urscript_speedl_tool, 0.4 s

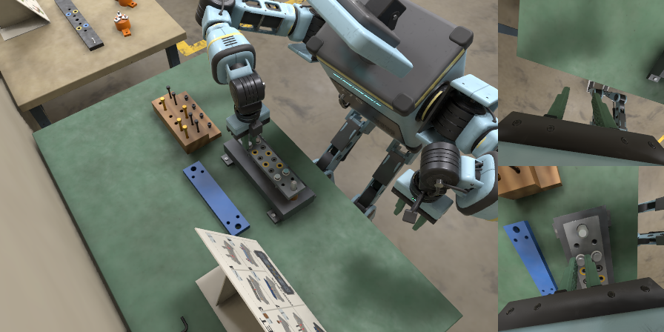R -26 914 709, 0 100 0, 82 0 57, 15. L 346 855 435, 0 100 -1, -65 1 76, 42. Base. Camera 1028, -2 82 57, 100 3 0

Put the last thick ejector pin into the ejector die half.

speedl(in_tool([0.000, 0.000, 0.009, 0.00, 0.00, 0.00]), a=5) # right
rq_move(198) # right
speedl(in_tool([0.000, 0.000, 0.000, 0.00, 0.00, 0.00]), a=5) # left
rq_move(157) # left
set_base([0.000, 0.000, 0.000])
